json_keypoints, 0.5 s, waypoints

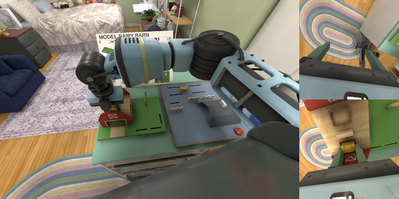R 481 40 102, 0 -1 -100, -19 -98 1, 35. L 403 397 205, 0 0 -100, 0 -100 0, 110. Base. Head -18 50. Camera 197 -24 478, 61 -20 -77, -31 -95 0
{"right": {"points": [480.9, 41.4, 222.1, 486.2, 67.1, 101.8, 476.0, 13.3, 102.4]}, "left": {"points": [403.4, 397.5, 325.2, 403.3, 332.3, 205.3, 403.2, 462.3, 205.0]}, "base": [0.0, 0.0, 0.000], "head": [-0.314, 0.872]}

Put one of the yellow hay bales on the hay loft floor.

{"right": {"points": [480.8, 41.2, 220.2, 487.5, 74.3, 99.9, 474.6, 5.8, 100.5]}, "base": [-0.1, -0.1, 0.000]}
